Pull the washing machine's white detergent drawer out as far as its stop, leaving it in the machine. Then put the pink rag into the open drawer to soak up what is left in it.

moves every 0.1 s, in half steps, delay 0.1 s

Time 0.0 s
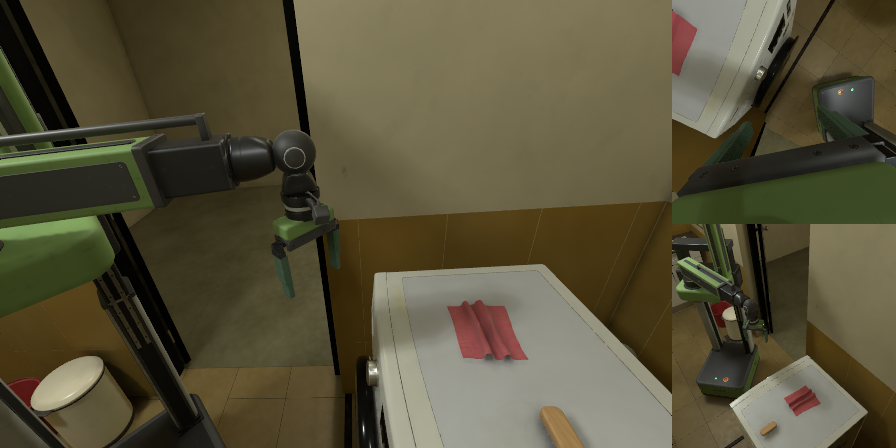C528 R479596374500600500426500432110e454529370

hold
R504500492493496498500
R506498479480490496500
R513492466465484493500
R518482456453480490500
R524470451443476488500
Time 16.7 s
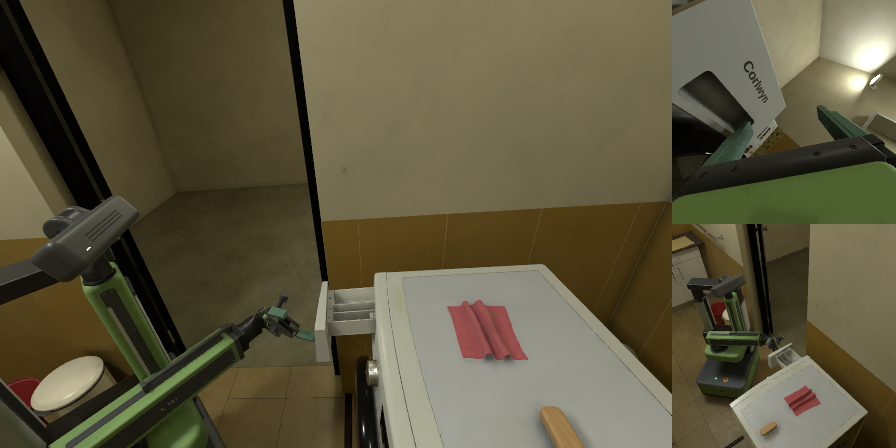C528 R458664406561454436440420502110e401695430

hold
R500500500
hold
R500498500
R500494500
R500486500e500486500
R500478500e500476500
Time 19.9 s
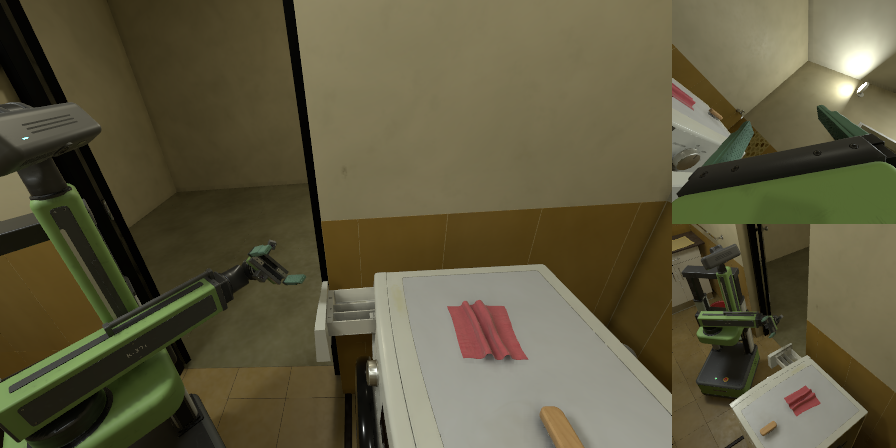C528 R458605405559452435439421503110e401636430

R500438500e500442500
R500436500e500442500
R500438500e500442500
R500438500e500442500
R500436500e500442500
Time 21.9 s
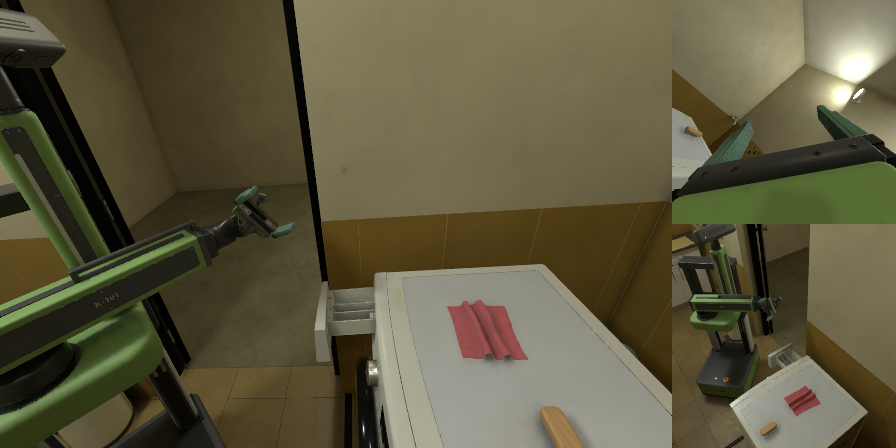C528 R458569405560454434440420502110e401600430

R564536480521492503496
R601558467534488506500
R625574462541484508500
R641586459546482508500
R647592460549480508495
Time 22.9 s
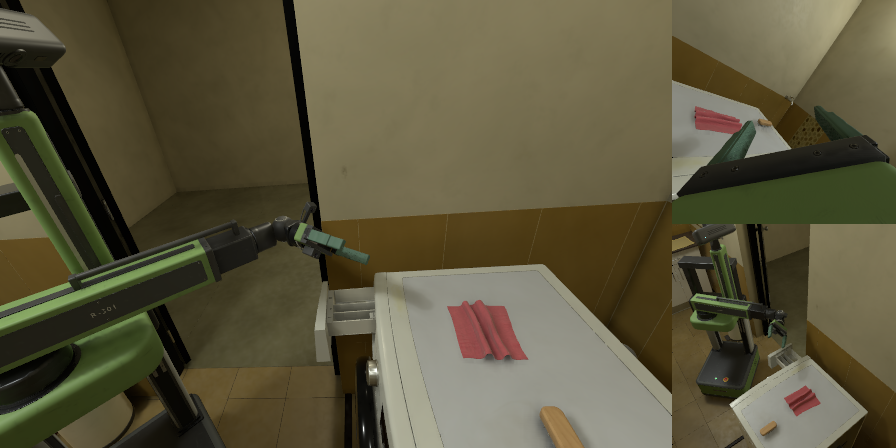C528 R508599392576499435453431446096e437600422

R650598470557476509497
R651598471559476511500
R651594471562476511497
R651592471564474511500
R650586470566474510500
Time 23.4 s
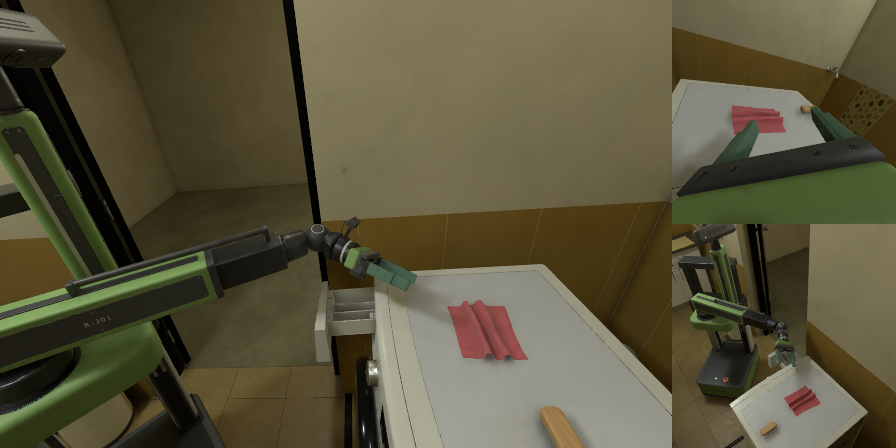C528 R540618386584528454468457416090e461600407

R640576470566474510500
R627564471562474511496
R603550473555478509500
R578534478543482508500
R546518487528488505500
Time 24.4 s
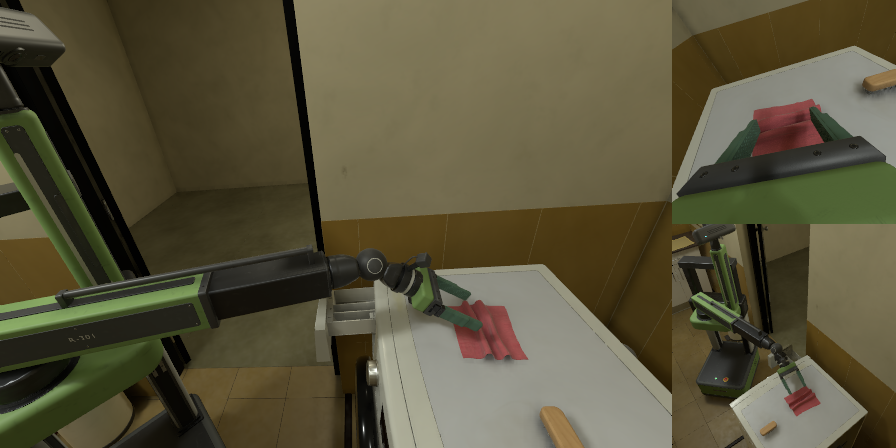C528 R568632380586549489487500401086e485599382

R539534490503500516500
R554548486504500523500
R552552484505500527500
R539550488503500529500
R528548492502500527460
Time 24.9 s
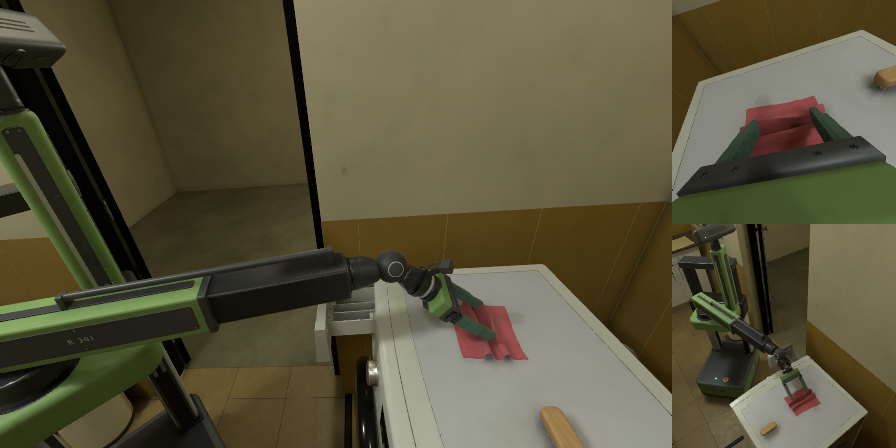C528 R577641378578561490487500401086e500600380

R513542497502500524460
R504534499503500519460
R500522500502500512460
R500512500502500506490
R500506500500500503490
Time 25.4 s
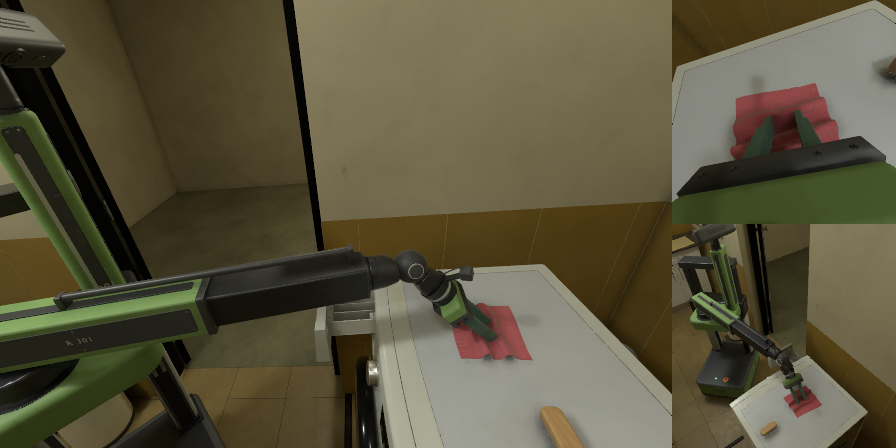C528 R578646377571570491487500401029e506600380

R502506499501500502490
R502506499500500503490
R502506499501500502490
R504506499501500502490
R504506499501500502490
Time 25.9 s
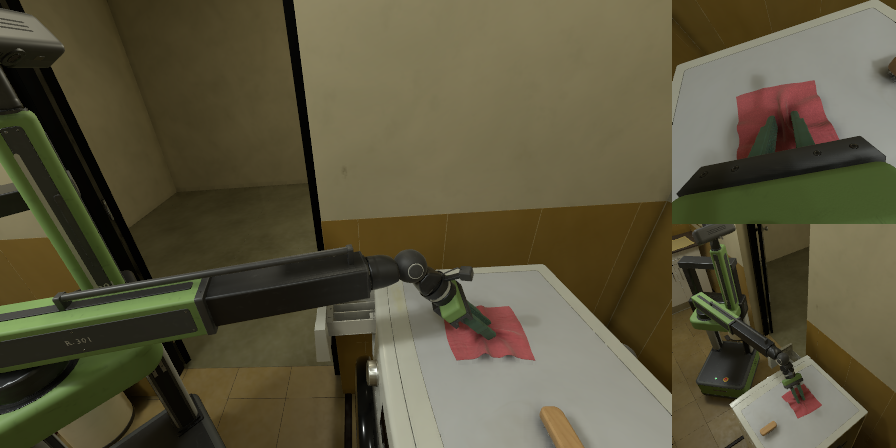C528 R578646377571570491487500401013e506600379

R504506499500500503494
R504506499500500503492
R503506500500500503493
R503506500
hold
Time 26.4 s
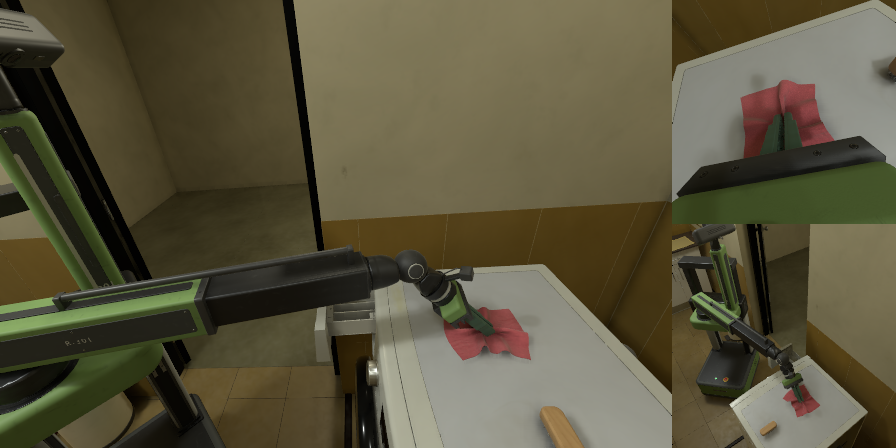C528 R578646377571570491488500401005e507600379

R503502500500502500500
R503490500499502493500
R502472499499500483500
R500448500497500471495
R491428502495500463500
R482416513493498458500
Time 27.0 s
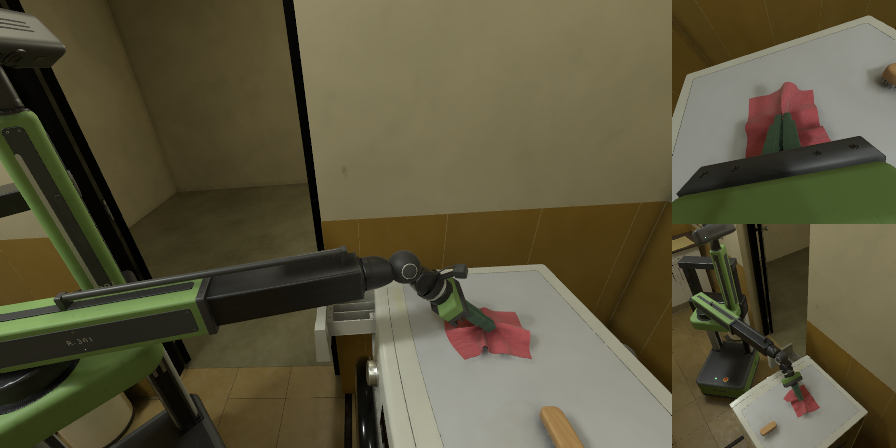C528 R578642377577563490487500401002e503600380

R470410520494498455500
R460410526495496457500
R458420528495496463500
R468444522496496474500
hold
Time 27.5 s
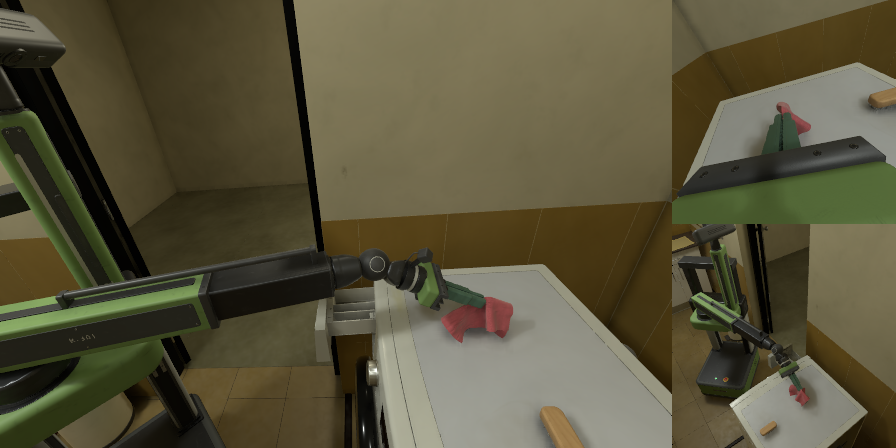C528 R571624382593536490489500401002e485600383

hold
R500496500
hold
hold
hold
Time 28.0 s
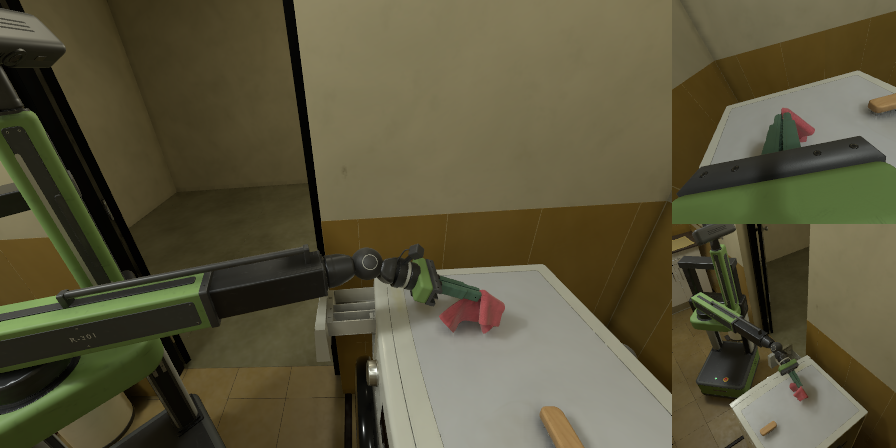C528 R570623382593534490489500401002e483600384

hold
hold
hold
hold
hold
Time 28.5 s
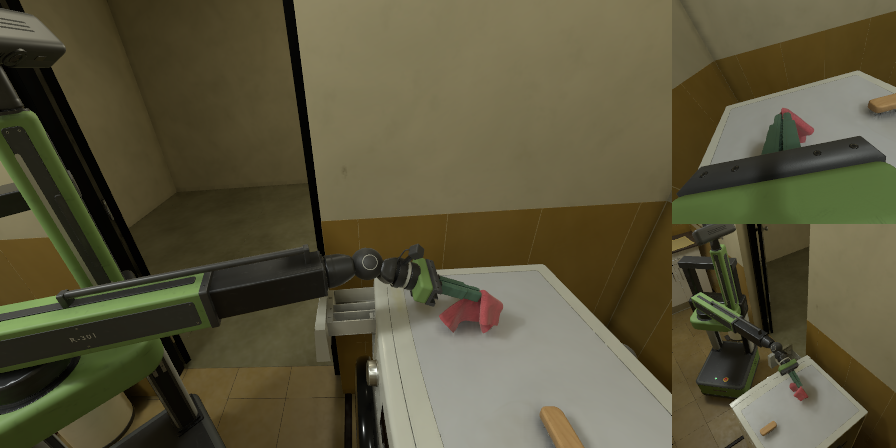C528 R570623382593534490489500401002e483600384

hold
hold
hold
R469502519
R437504540501498502500
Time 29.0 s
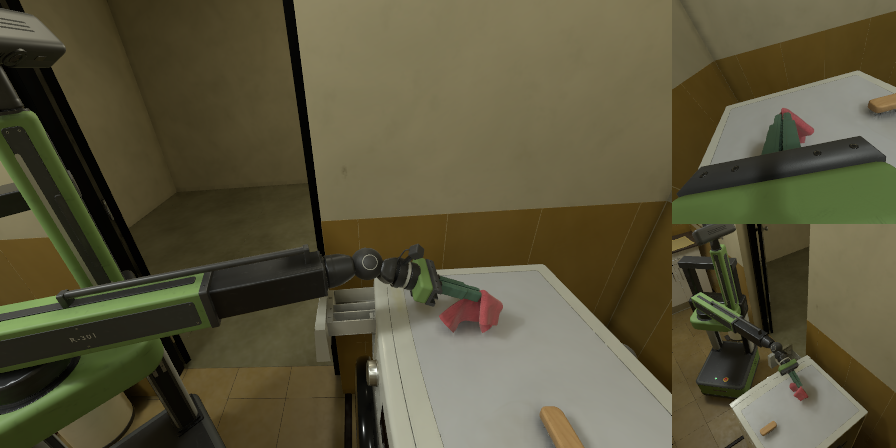C528 R570623382593534490489500401002e483600384

R400504564500498503500
R382506577500496503500
R372508585501496504500
R369508587501494504500
R368510586
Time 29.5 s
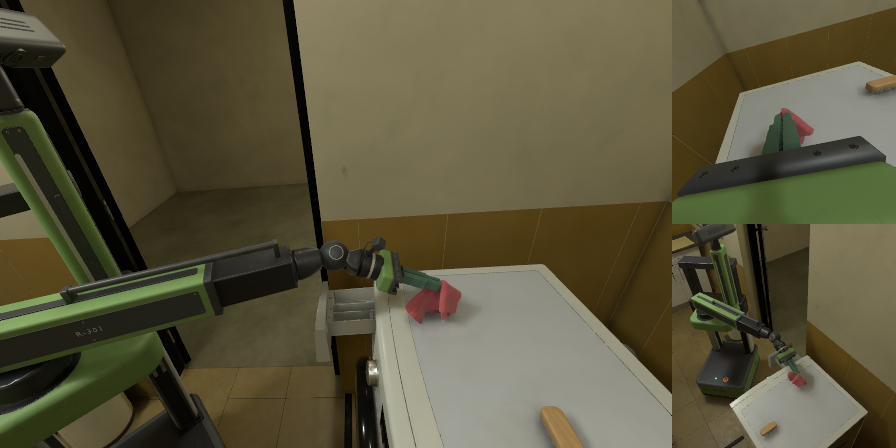C528 R546624398593536492492500400002e460600395

R370508584501494504500
R371510583501496504500
R372510585500494506500
R372512585500496506500
R375520582501496510500
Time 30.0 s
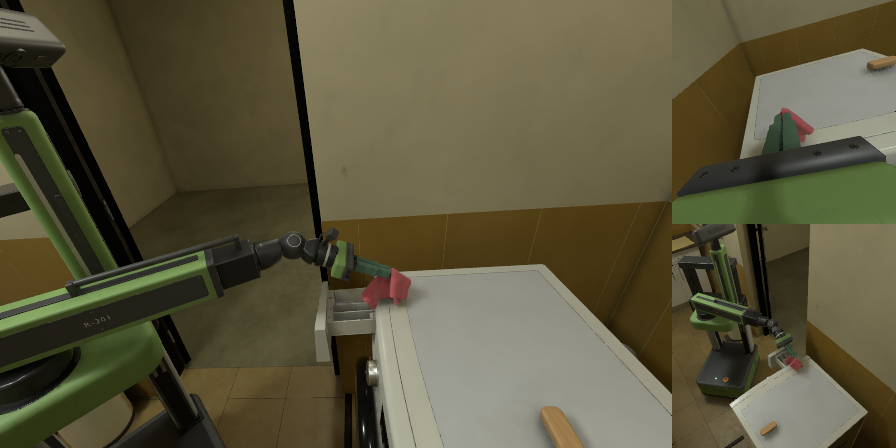C528 R521625413592538495495500400002e440600404

R395548571501496523500
R420578557501496538500
R456602538503496550500
R481608521504498557500
R501602510503498556500
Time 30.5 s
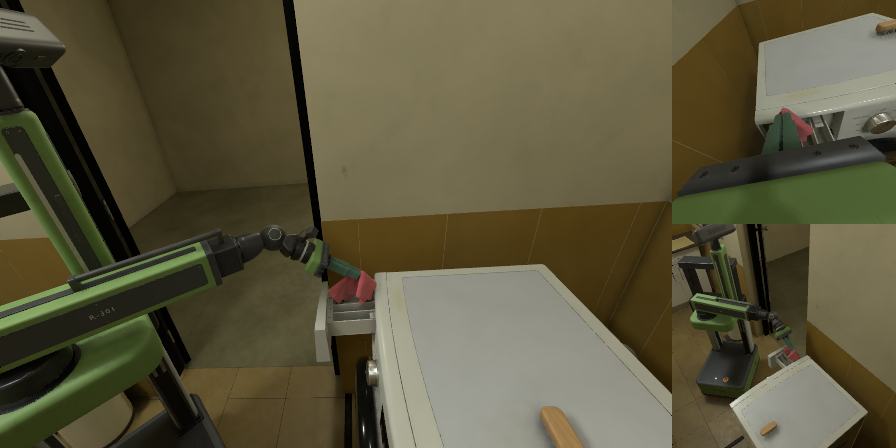C528 R503637425583556497497500400002e426600413

R508590504503500553500
R513576502502500548500
R513566502502500546500
R514556501502500543500
R514548501502500540500
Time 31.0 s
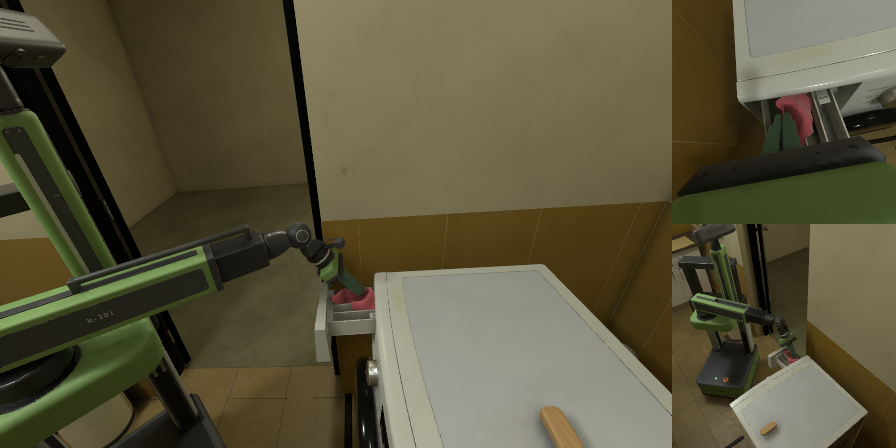C528 R505655426556583498497500400002e446600415

R514542501503500537500
R513536500501500536500
R511530501502500533500
R510526499500500531500
R508520501501500528500
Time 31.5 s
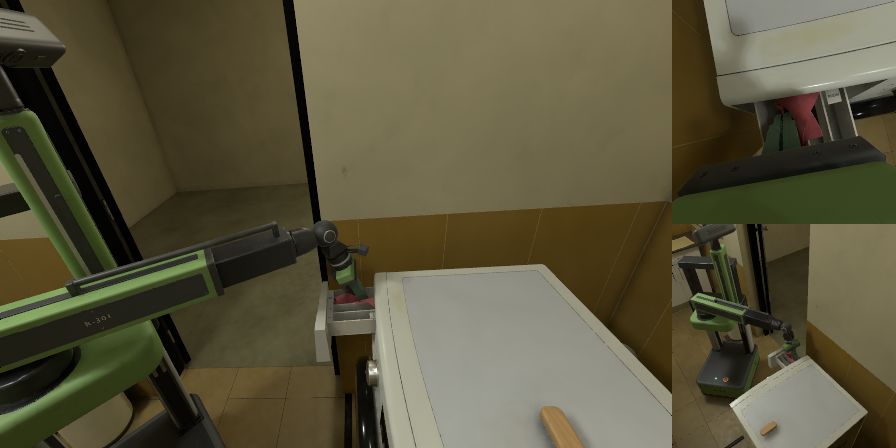C528 R508662426535594499497500400002e460600416

R506516500501498526500
R503510500501500517500
hold
hold
hold
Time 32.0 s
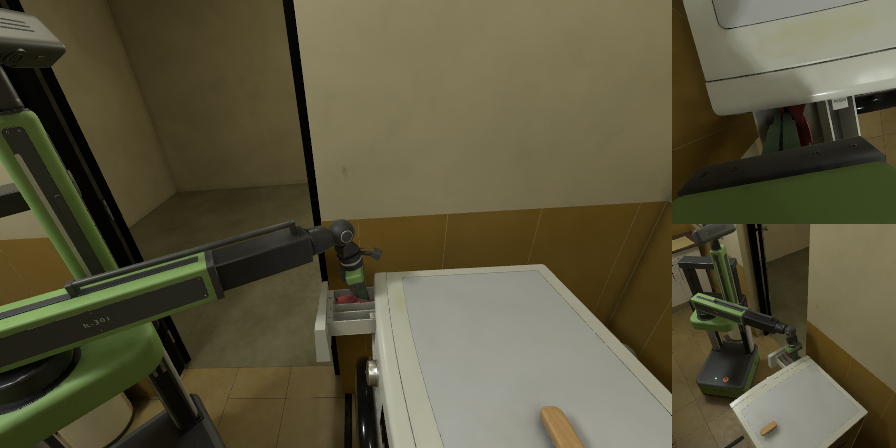C528 R509665426522598499497500400002e471600416

hold
hold
R500500500500500500518
hold
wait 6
R500496500500500494500
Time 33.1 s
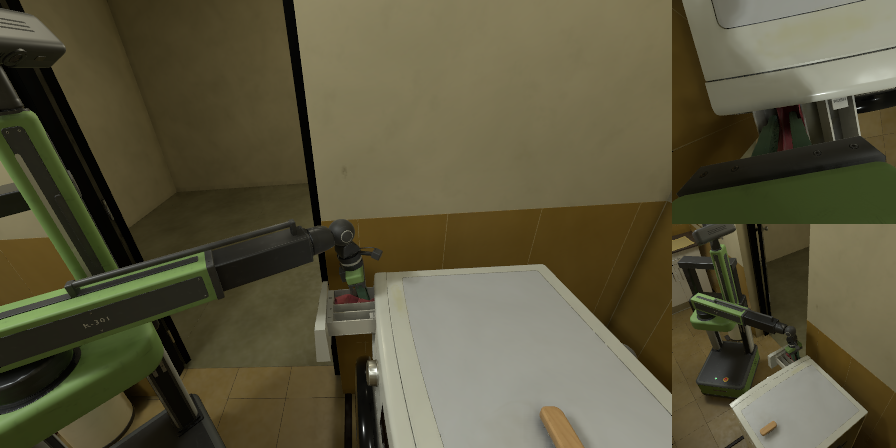C528 R509665426522598499497500400020e471600416

R500490500500500484500
R497482500498500473500
R497472500497500466500
R494466500498500460500
R494458500499498459500
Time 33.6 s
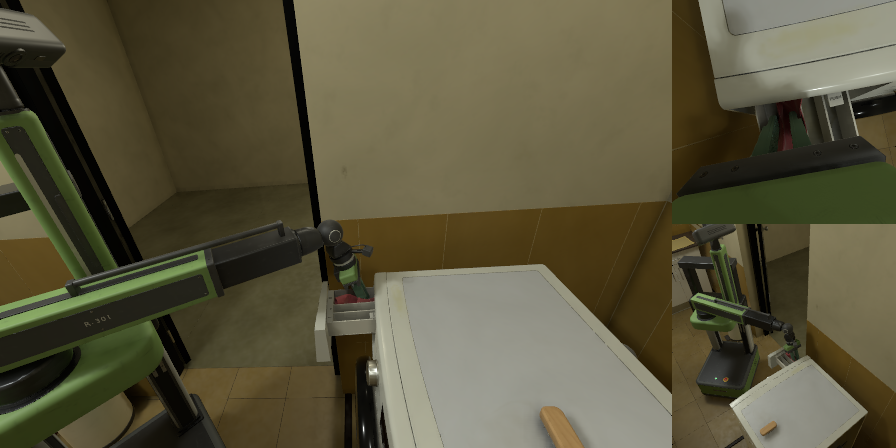C528 R508662426536593498497500400020e464600416

R493452501499500456500
R492442499498500454500
R490434501498500452519
R487422500499500449500
R483410499497500444540
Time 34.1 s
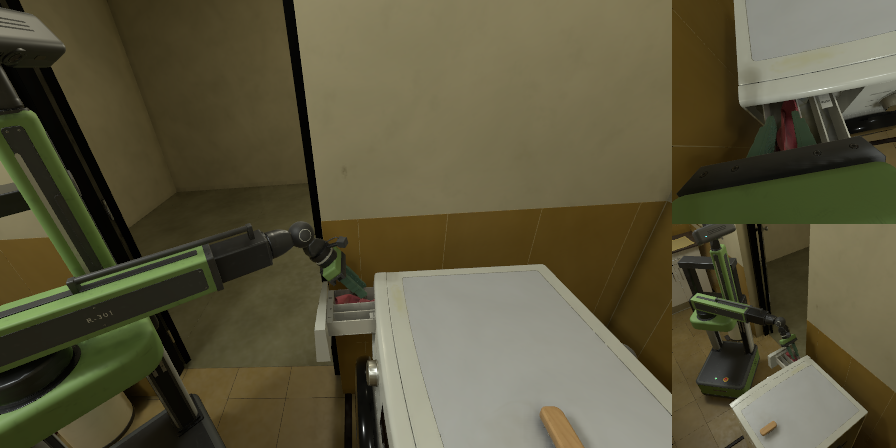C528 R506650426566575498497500400039e440599415

R479396494496500440540
R475388489496500440540
R474390488497498444540
R478412490499498456528
R488444495
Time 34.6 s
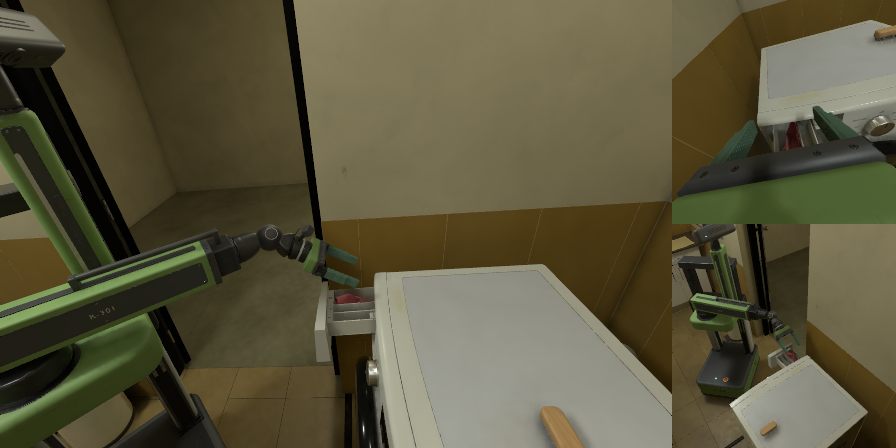C528 R502629424590544498498500400109e421599412

R497474497500500487500
hold
R502496499
hold
hold
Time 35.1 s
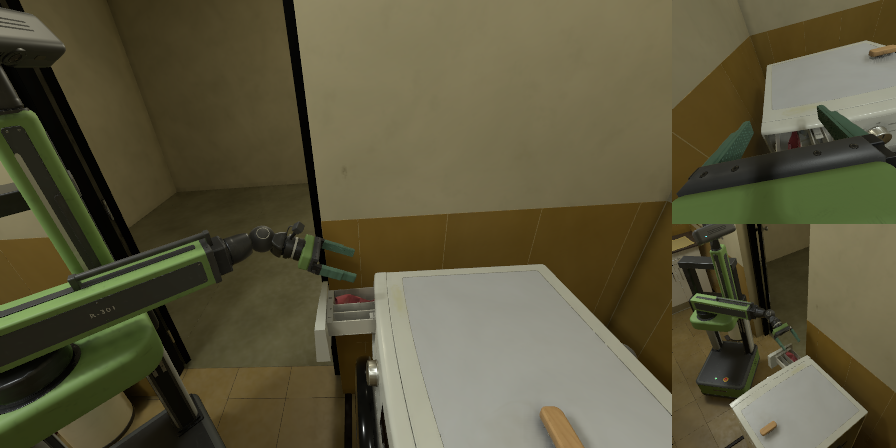C528 R501626424592539498498500400110e419599412

hold
hold
hold
hold
hold
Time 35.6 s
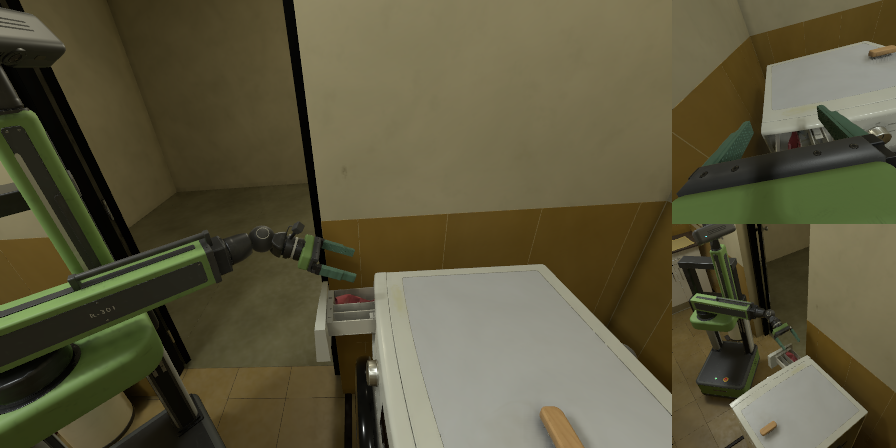C528 R501626424592539498498500400110e419599412

hold
hold
hold
hold
hold
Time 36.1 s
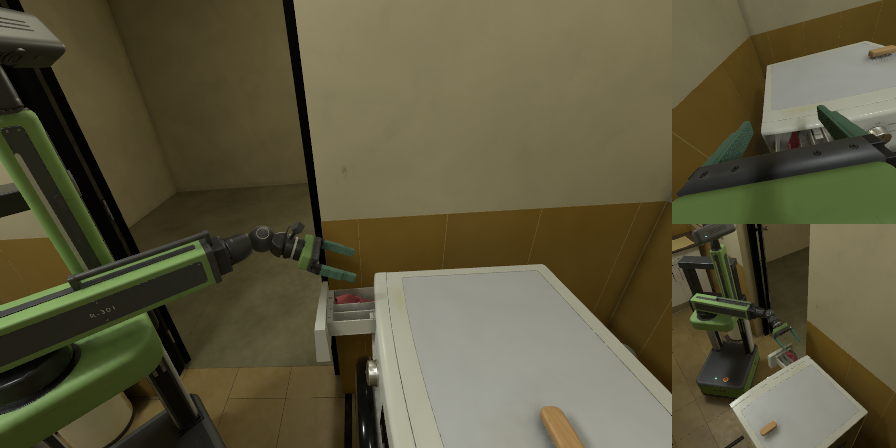C528 R501626424592539498498500400110e419599412

done
